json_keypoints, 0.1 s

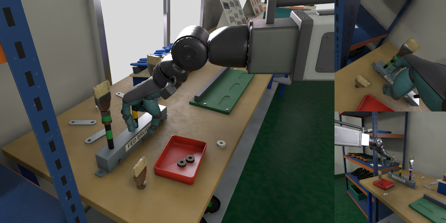R 666 157 144, 0 0 -100, 99 14 0, 32, tips 15 24 122, 24 71 123, 7 71 123, -9 31 78, -18 32 70. Camera 382 533 480, 42 -74 -53, -87 -49 0
{"arm": {"points": [666.1, 156.8, 263.7, 640.7, 153.6, 143.6, 692.0, 160.6, 143.8], "thumb": [14.8, 24.3, 121.9], "index": [23.6, 71.1, 123.0], "middle": [6.5, 71.0, 122.7], "ring": [-8.5, 31.2, 78.4], "little": [-18.2, 32.0, 70.1]}}

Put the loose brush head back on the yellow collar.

{"arm": {"points": [655.3, 183.1, 239.4, 629.6, 179.9, 119.4, 680.3, 188.4, 119.4], "thumb": [14.9, 23.7, 121.9], "index": [23.6, 70.5, 123.0], "middle": [6.5, 70.9, 122.7], "ring": [-8.5, 31.0, 77.8], "little": [-17.8, 31.6, 69.8]}}
